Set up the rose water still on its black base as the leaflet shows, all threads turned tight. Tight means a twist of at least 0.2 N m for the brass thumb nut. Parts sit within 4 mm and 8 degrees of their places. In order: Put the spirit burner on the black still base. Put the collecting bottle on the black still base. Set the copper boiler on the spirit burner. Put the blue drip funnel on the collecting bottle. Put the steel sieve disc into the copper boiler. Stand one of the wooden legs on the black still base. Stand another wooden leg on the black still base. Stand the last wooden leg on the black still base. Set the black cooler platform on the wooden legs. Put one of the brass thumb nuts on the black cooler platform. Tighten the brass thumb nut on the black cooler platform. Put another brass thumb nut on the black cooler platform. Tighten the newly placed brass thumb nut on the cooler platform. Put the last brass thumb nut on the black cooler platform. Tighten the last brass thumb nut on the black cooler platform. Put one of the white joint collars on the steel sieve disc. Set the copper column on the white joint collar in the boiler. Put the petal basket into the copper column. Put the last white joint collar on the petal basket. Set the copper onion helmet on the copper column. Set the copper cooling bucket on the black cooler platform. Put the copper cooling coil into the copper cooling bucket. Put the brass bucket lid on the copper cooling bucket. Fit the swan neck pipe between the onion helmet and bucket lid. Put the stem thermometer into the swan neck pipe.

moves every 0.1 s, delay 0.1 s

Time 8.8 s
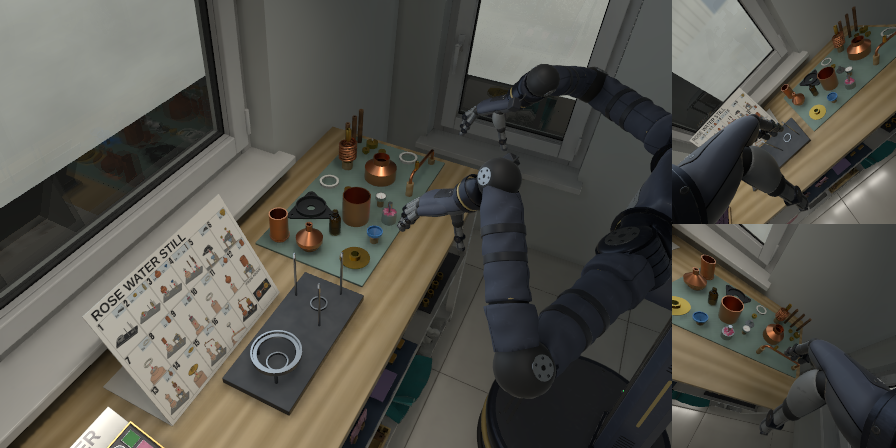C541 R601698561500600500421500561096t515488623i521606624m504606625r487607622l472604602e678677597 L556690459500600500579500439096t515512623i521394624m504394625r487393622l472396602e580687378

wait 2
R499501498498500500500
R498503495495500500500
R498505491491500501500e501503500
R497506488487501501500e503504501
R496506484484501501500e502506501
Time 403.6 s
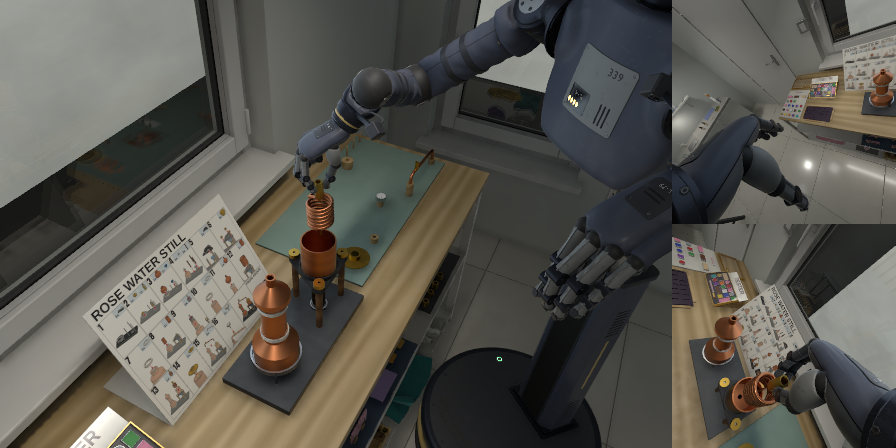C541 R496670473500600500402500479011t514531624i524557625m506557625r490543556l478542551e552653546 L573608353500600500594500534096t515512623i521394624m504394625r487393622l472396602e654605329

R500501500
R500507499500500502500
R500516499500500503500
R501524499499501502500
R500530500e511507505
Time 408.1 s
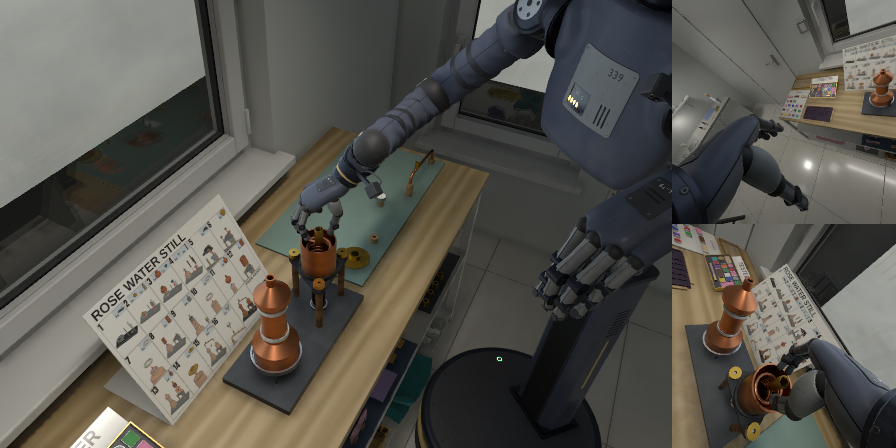C541 R496702473497600499402497479039t515520624i524574625m506574625r490540562l478540556e563661548 L573608353500600500594500534096t515512623i521394624m504394625r487393622l472396602e654605329

Rr500500502l501500502
Rr500500502
hold
R500499500r500500501l500500502
R500491501
R501483503
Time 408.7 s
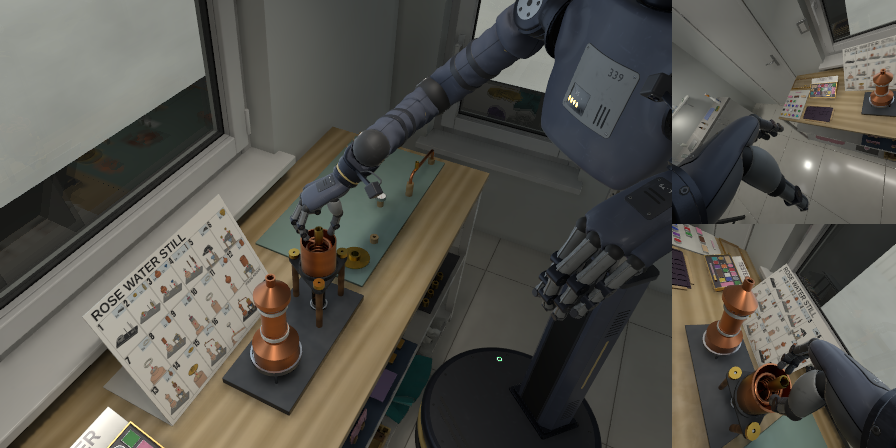C541 R496700473497600499402497479040t515519624i524574625m506574625r490540566l478539559e562661548 L573608353500600500594500534096t515512623i521394624m504394625r487393622l472396602e654605329

R502481514500499500500
R503485527500498500500
R508499538500498499500
R512513542500498499500e518482541
R517526538500497499500
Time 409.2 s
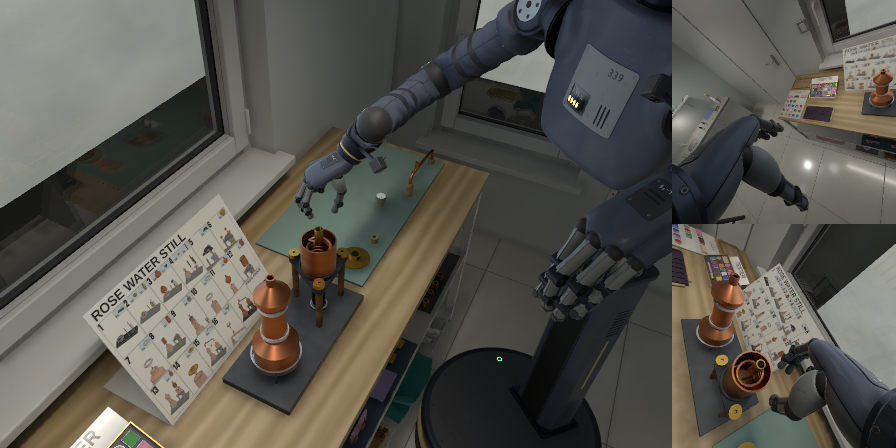C541 R499697488497600499403497477040t515519624i524574625m506574625r490540566l478539560e567654564 L573608353500600500594500534096t515512623i521394624m504394625r487393622l472396602e654605329

R519535531500496499500
R521541526500496499500
R520543523501496499500
R519544522501496499500
R518545523500496500500
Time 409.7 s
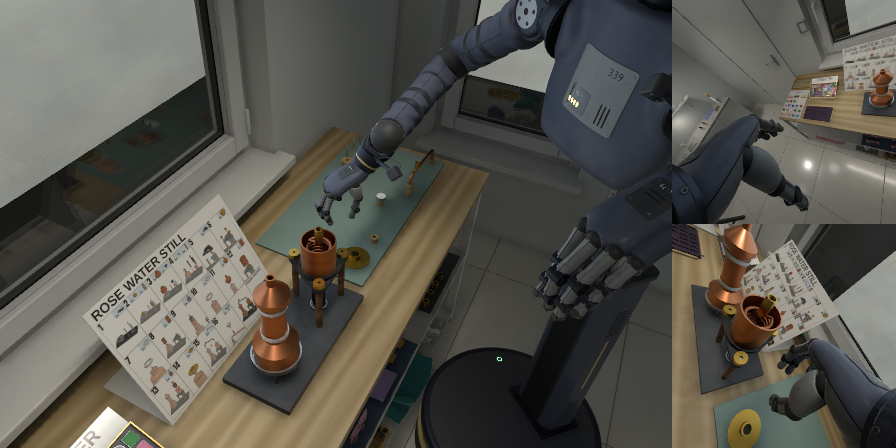C541 R510719503499600500405499469040t515519624i524574625m506574625r490540566l478539560e579650575 L573608353500600500594500534096t515512623i521394624m504394625r487393622l472396602e654605329

R517546524500497500500
R515545523500497499500
R512544519500497499500
R510542515500497500500
R507533509
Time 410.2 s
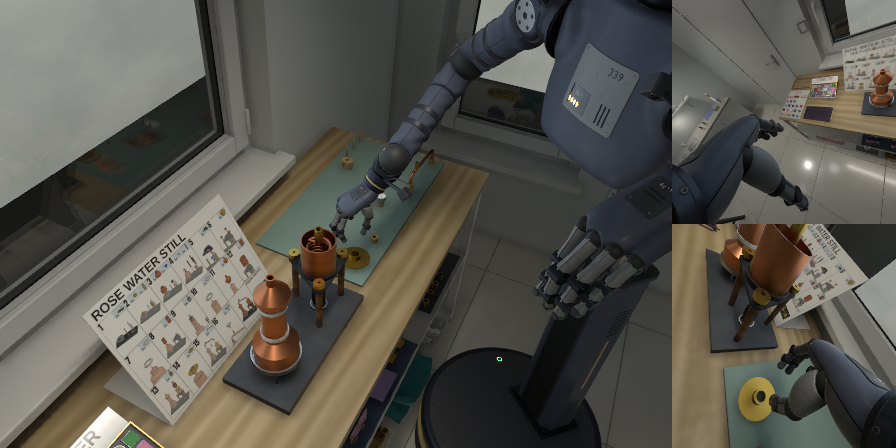C541 R518744514500600500407500463040t515519624i524574625m506574625r490540566l478539560e587654574 L573608353500600500594500534096t515512623i521394624m504394625r487393622l472396602e654605329

R503521504
R500510501
R500503500
hold
hold
R500506500
